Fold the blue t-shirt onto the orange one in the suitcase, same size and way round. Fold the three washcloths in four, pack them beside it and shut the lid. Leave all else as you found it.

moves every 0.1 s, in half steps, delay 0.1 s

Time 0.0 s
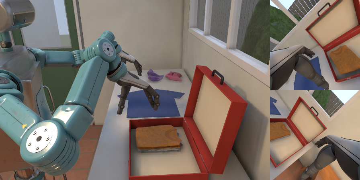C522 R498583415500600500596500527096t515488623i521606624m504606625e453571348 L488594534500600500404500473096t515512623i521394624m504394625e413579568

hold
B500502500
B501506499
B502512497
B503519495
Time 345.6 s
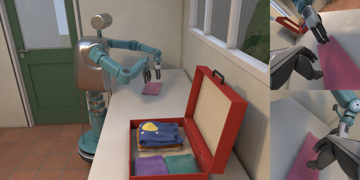C522 R518664697500600500538500592043t515518624i521576625m504576626e477622610 L542665719501600500495500600043t515482624i521424626m504424625e491605792

R500532558500480500500 L488526458500524497500
R500534552500482500500 L489530462500524497500
R500534540500486500500 L491530468499522496500
R500534524502488499500 L493534477500518497500
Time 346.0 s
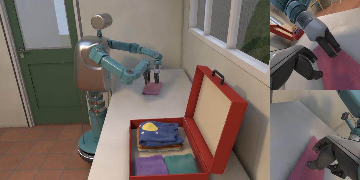C522 R518672710500600500524501597043t515518624i521576625m504576626e483627622 L539671710504600499515501599043t515482624i521424626m504424625e492611780

R499536514502492499500 L497536484500512497500
R501538507 L499544490
R501532504 L502540496
R500524500 L502530499
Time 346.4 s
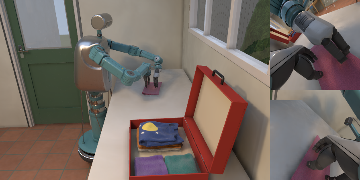C522 R518679712500600500520500598043t515518624i521576625m504576626e482630624 L539680708505600499521500598043t515482624i521424626m504424625e491616773

R499518498 L500518500
R500514500 L500514500
R500510500 L500510500
R500510500 L500510500
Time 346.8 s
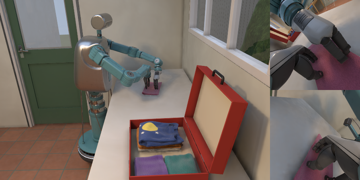C522 R518682712500600500521500598043t515518624i521576625m504576625e481631624 L539682707505600498520500598043t515482624i521425626m504424625e490617772

Lt501500500i500499500m500499500
Rm500501500
Lt501500500
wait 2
R502508499t500504500i500498500m500499500 L500510500t501497500i500502500m500501500
R500510500t501513498i500492499m500496499 Lt501487498i499508499m500504499
Rt502522495i499486497m500493498 Lt502478495i499514497m500507498
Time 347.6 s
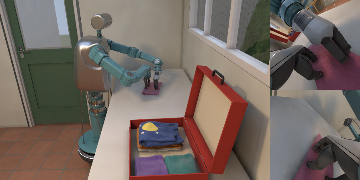C522 R518682712501600501521499598041t515519624i521575625m504575625e481632625 L539682707505600498520501598042t515482624i521426625m504425625e490617771

R500508497t502525493i499483496m501491498 L500510503t502474493i499517496m500509498
Rt502520495i500486497m501492499 Lt502480495i500514497m500508499
Ri500490498m500494500 Li500510498m500506500
R499506498m500495500 Li500509498m500505500
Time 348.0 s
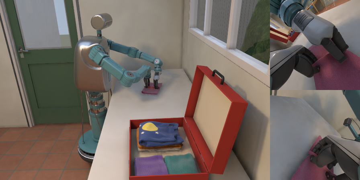C522 R518683712501600501521499598009t516540620i521561623m505566623e481632625 L539683707505600498520501598010t516461620i521438623m504434623e490618772

Rt501509497i500490497m500494499 Lt501490496i500510497m500506499
Rt501508498i500491498 Lt501491497
Rt501511496i500489497m500494499 Lt501488496i499512497m501506499
Rt501512495i499488496m500494499 Lt501487496
Rt501514495i499487496m500493499 Lt501486495i499513496m500506499
